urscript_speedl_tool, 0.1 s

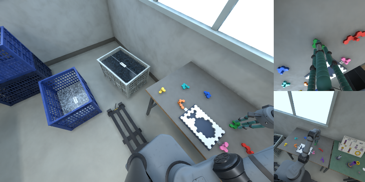R 693 664 133, 0 100 0, 51 0 -86, 31. Base. Camera 1504, 0 86 51, 100 0 0

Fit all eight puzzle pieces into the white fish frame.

speedl(in_tool([-0.002, -0.008, 0.026, 0.00, 0.00, 0.00]), a=5)
rq_move(212)
set_base([0.000, 0.000, 0.00])
